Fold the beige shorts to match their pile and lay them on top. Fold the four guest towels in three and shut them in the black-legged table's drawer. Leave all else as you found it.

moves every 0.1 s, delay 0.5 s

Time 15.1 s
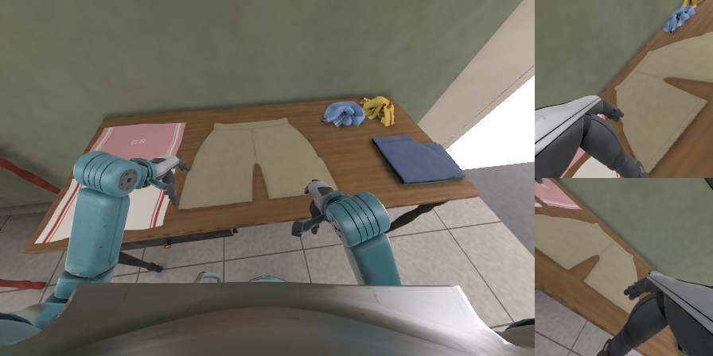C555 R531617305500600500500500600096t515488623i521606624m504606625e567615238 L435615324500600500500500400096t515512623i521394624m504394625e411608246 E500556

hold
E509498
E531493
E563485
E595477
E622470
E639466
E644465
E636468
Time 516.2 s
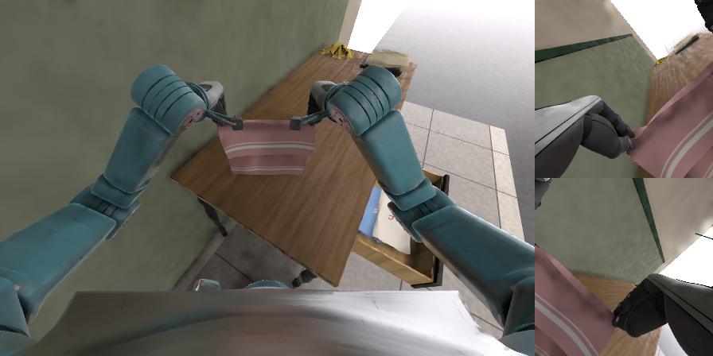C555 R529575351500594534499466594000t516538624i521549625m505549626e581587291 L470575351500594534501534406000t514463625i521452625m505452624e421585287 E500555

B467437548
B467437548
B467437548
Rm500487492 B468438547
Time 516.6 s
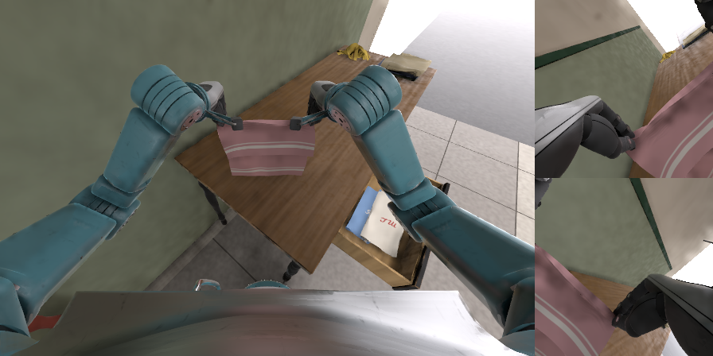C555 R529575351500594534499466594000t516538624i521549625m505549626e582587291 L470575351500594534501534406000t514463625i521452625m505452624e421585287 E500555

B469439546
B469442544
B471445542
B472448539
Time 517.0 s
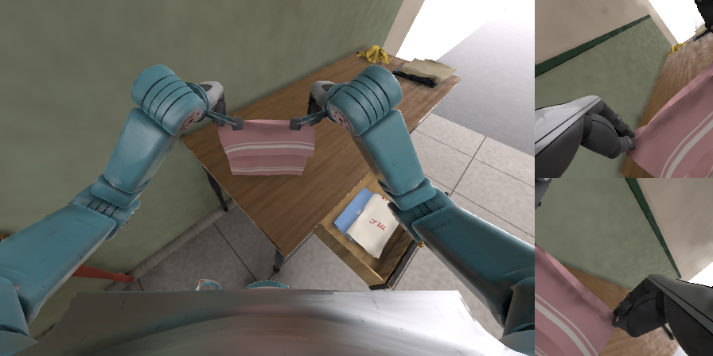C555 R529575351500594534499466594000t516538624i521549625m505549626e582587291 L470575351500594534500534406000t514463625i521452625m505452624e421585287 E500555

B474452537
B477457533
B479462530
B482467526
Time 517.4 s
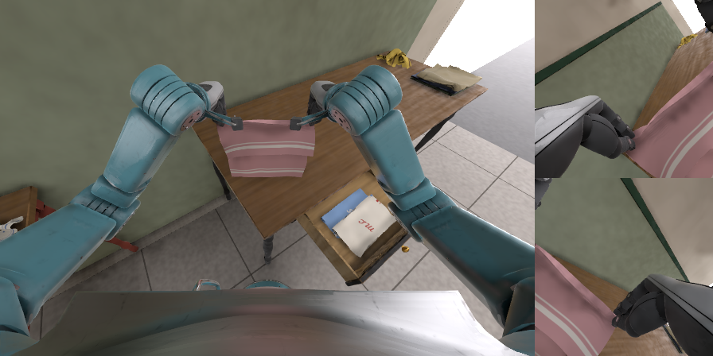C555 R529575351500594534499466594000t516538624i521549625m505549626e581587291 L470575351500594534500534406000t514463625i521452625m505452624e421585287 E500555

B485472521
B488478517
B490484512
B494490508
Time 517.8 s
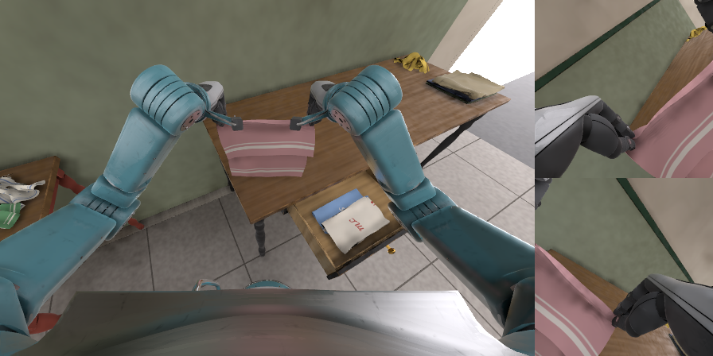C555 R529575351500594534499466594000t516538624i521549625m505549626e580587291 L470575351500594534500534406000t514463625i521452625m505452624e420585288 E500555

hold
B499495502
B497489505
B495481509
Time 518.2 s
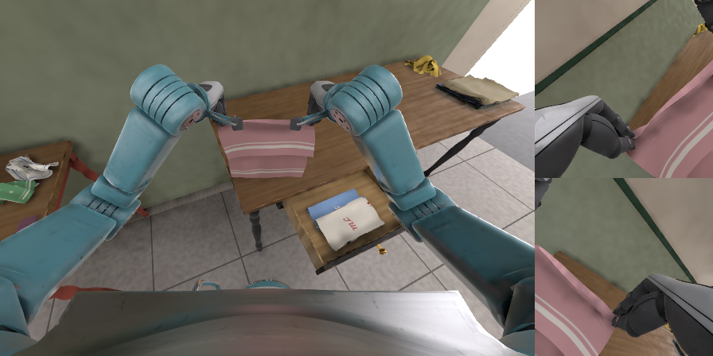C555 R529575351499594534499466594000t516538624i521549625m505549626e579587291 L470575351499594534500534406000t514463625i521452625m505452624e419585290 E500555

R503499498500500500500 B493473513
R501500500 B492465516
B490458520
B489452523
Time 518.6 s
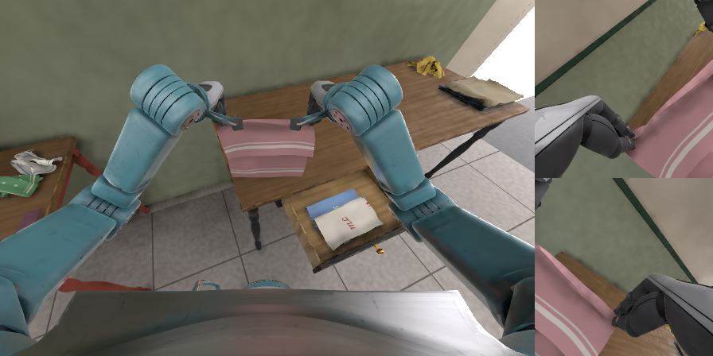C555 R529575351500594534499466594000t516538624i521549625m505549626e581587291 L471576350500594534501534406000t514463625i521452625m505452624e420585289 E500555

B488447525
B487442527
B486438530
B485435531
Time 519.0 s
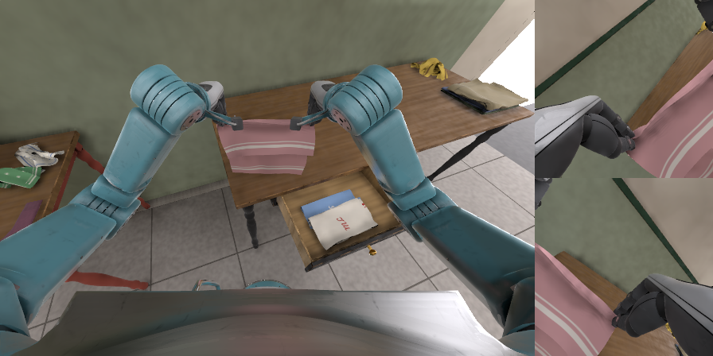C555 R529575351500594534499466594000t516538624i521549625m505549626e582587291 L470575351500594534501534406000t514463624i521452625m505452624e421585289 E500555

B485433532
B485432532
B485432533
B485432532
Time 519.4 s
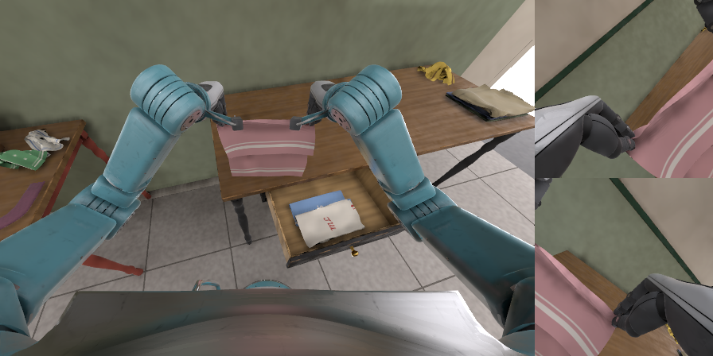C555 R529575351500594534499466594000t516538624i521549625m505549626e582587291 L470575351500594534500534406000t514463624i521452625m505452624e422585288 E500555

B485434532
B486436531
B487440529
B488444526
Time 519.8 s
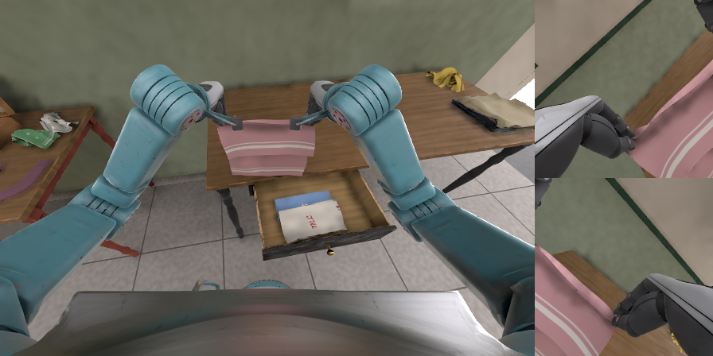C555 R529575351500594534499466594000t516538624i521549625m505549626e582587292 L470575351500594534500534406000t514463624i521452625m505452624e422585288 E500555

B488449524
B489455522
B491461519
B493468515
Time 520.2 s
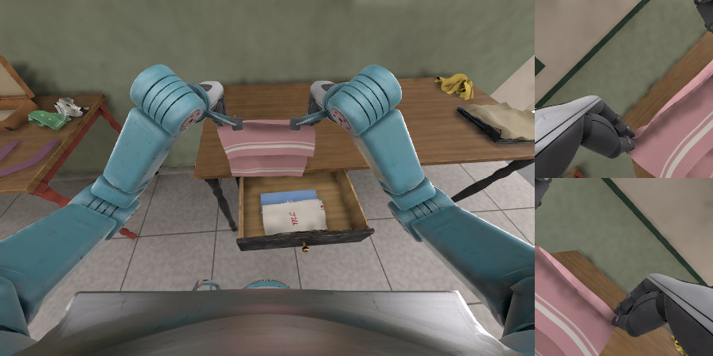C555 R529575351500594534499466594000t516538624i521549625m505549626e582587292 L470575351500594534500534406000t514463624i521452625m505452624e421585289 E500555

B494476511
B496484508
B498491504
hold
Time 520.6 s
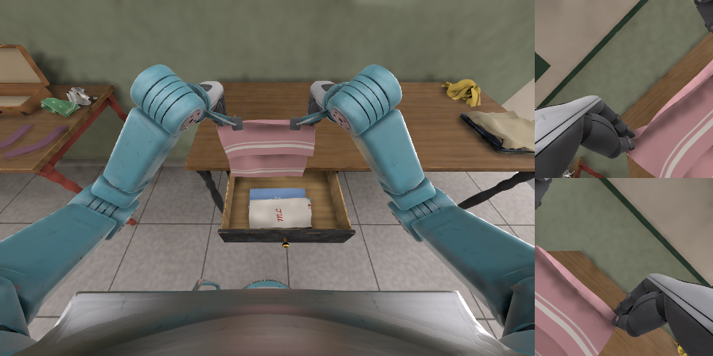C555 R529575351500594534499466594000t516538624i521549625m505549626e580587292 L470575351499594534500534406000t514463624i521452625m505452624e420585290 E500555

hold
hold
hold
hold
